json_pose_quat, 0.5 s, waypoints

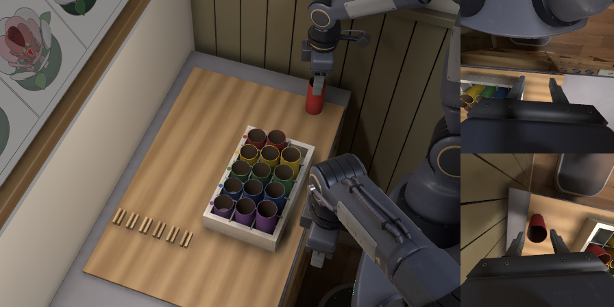R 385 -365 114, 0 0 -100, -28 96 0, 53. L 260 91 190, 0 0 -100, 0 100 0, 50. Base. Camera 235 605 1183, 21 -54 -82, -94 -34 -1
{"right": {"position": [0.385, -0.365, 0.114], "rotation": [0.001, 0.142, -0.990, 0.000], "gripper": 0.053}, "left": {"position": [0.260, 0.091, 0.190], "rotation": [0.000, -0.001, 1.000, 0.001], "gripper": 0.050}, "base": [0.000, 0.000, 0.000]}

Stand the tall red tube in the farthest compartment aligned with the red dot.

{"right": {"position": [0.386, -0.366, 0.105], "rotation": [-0.001, 0.143, -0.990, 0.002], "gripper": 0.036}, "base": [0.000, 0.000, 0.001]}
